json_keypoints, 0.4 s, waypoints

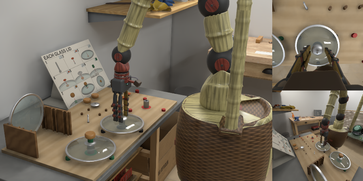R 451 7 76, 0 1 -100, -17 -99 0, 56. Base. Camera -52 1391 772, 28 -89 -37, -95 -30 1
{"arm": {"points": [451.6, 6.3, 196.5, 457.5, 44.4, 76.7, 444.7, -30.4, 76.3]}, "base": [0.0, 0.0, 0.000]}

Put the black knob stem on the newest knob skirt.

{"arm": {"points": [457.3, -9.2, 225.9, 461.3, 17.5, 106.0, 452.4, -34.5, 105.7]}, "base": [0.0, -0.1, 0.000]}
